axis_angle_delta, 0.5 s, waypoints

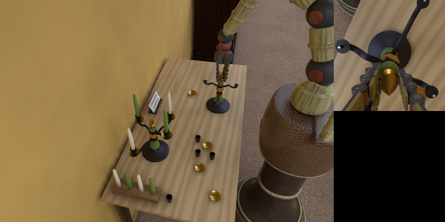R 472 -257 228, -1 0 -100, 81 59 0, 26. Base. Camera 301 999 1177, 28 -66 -70, -94 -35 -5

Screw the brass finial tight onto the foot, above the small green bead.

position: -0.1 0.0 0.0; rotation: -0.22 -0.05 -0.98 0.4; gripper: 0.0
base: 0.0 -0.1 0.0
